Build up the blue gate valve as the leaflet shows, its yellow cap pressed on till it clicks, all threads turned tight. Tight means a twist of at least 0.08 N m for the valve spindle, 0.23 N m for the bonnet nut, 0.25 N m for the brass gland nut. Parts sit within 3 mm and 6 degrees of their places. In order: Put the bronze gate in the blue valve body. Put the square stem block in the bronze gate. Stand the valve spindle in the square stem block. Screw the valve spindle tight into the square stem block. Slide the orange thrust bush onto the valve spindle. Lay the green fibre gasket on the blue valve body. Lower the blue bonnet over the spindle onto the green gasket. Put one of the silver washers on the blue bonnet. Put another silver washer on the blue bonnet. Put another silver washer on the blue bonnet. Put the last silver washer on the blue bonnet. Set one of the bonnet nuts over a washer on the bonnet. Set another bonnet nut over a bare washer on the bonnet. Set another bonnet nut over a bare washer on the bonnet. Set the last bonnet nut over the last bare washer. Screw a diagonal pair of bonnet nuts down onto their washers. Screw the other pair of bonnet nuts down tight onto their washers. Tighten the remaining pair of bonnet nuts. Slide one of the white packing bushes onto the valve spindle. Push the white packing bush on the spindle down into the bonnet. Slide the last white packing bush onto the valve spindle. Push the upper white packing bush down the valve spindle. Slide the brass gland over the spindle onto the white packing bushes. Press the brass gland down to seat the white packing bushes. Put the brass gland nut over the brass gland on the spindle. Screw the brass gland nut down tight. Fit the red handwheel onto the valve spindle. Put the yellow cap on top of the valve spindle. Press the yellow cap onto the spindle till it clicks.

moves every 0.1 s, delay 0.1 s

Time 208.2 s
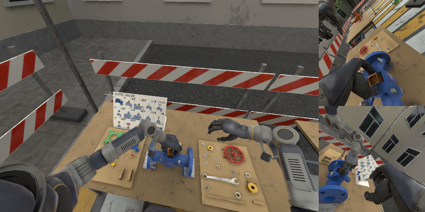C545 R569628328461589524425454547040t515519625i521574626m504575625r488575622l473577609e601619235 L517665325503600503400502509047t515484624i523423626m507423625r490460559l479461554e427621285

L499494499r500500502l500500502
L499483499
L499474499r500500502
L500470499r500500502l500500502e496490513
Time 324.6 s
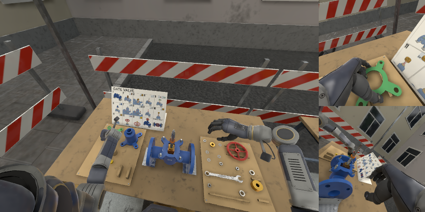C545 R569628329462589524425454547040t515519625i521574626m504575625r488575622l473577609e601619235 L414693371508590544599500483062t516506624i515402625m506456571r490460564l479461557e439632266

Lt499493501m500500498r500499498l500499499
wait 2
L499500499
L499499499
L500496499
L500492499
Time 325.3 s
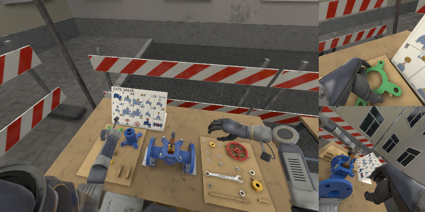C545 R569628328462589524425455547040t515519625i521574626m504575625r488575622l473577609e601619235 L414693371508590543599500483061t516505624i515402625m506456569r490459561l479460556e439632266

L499487499
L499484499
L500483499
L500484500
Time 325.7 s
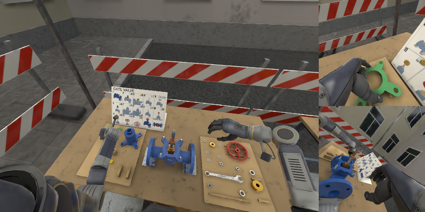C545 R569628328462589524425455547040t515519625i521574626m504575625r488575622l473577609e601619235 L414688371508590543599500483061t515505624i515402625m506456569r490459561l479460556e439632265

L500488500
hold
Lt502493501m500500499r500500499l500500499
hold
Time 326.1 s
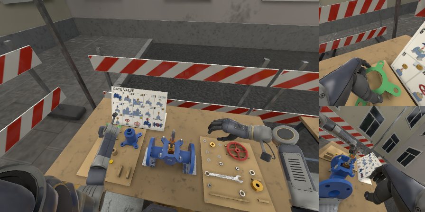C545 R569628328462589524425455547040t515519625i521574626m504575625r488575622l473577609e601619235 L414683371508590543599500483061t515505624i515402625m506456569r490459561l479460556e439633265

hold
hold
L501488499500501500500t499494501
L504476499500503500500
